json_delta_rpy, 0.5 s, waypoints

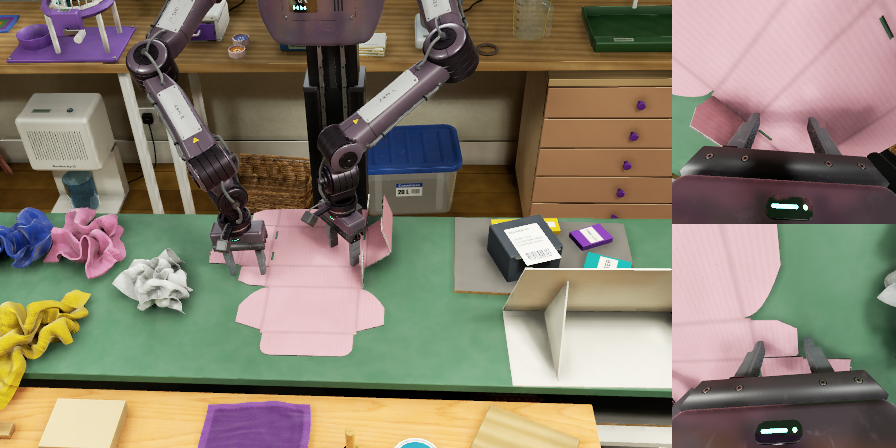R 535 -145 15, 0 8 -100, 0 -100 -8, 56. L 480 62 22, 0 0 -100, -76 -65 0, 68. Base. Camera 1765 204 1203, -76 -9 -65, -8 100 -5

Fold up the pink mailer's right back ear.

{"right": {"position": {"x": -0.4, "y": 12.1, "z": -0.4}, "rotation": {"roll": 0.0, "pitch": -0.1, "yaw": 0.0}}, "left": {"position": {"x": 0.4, "y": 0.4, "z": -17.8}, "rotation": {"roll": 0.0, "pitch": -0.2, "yaw": 0.1}}, "base": {"forward": -0.1, "left": 0.1, "turn_left": 0.0}}
